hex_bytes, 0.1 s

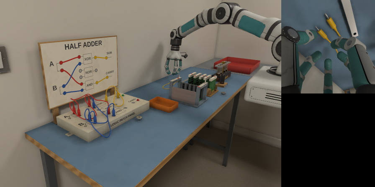R 224 372 1423, -7 99 -13, -47 -15 -87, 53, tips 0 -47 147, 21 -7 147, 17 23 147, -16 23 146, -21 -7 147. Base. Camera 440, 0 35 94, 100 -1 0

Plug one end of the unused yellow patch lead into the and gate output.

8047F88977FE8077EDAA5800800800800800800800800800800800800800800800800800800
